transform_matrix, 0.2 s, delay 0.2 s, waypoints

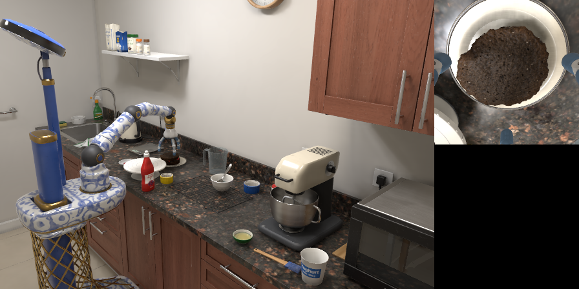R 656 170 93, -1 0 -100, 66 -75 0, 134, tips 0 -75 147, 65 38 147, -65 38 147. Base. Camera -676 -1717 871, 65 70 -31, 74 -68 1
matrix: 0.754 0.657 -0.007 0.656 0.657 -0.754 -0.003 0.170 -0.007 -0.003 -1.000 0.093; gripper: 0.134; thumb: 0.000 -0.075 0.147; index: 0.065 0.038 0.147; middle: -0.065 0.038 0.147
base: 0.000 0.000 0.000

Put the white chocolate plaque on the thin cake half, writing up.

matrix: 0.655 0.755 -0.007 0.622 0.755 -0.655 -0.004 0.143 -0.007 -0.003 -1.000 0.123; gripper: 0.114; thumb: 0.000 -0.065 0.147; index: 0.056 0.032 0.147; middle: -0.055 0.032 0.147
